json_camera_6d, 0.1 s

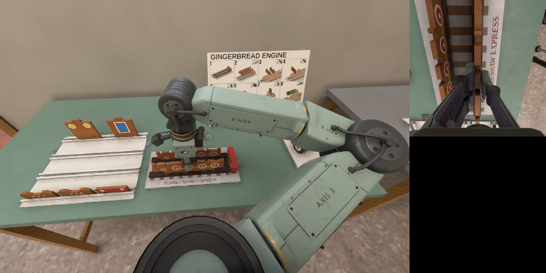R -51 88 509, 1 67 74, 8 74 -67, 8. Base. Head -5 48. Camera 500, 0 -67 -74
{"arm": {"position": [-0.051, 0.088, 0.509], "rotation": [0.997, -0.063, 0.049, 0.080, 0.742, -0.666], "gripper": 0.008}, "base": [0.000, 0.000, 0.000], "head": [-0.084, 0.836]}

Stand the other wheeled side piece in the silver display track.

{"arm": {"position": [-0.051, 0.090, 0.513], "rotation": [0.997, -0.063, 0.048, 0.080, 0.742, -0.666], "gripper": 0.009}, "base": [0.000, 0.000, 0.000], "head": [-0.084, 0.836]}
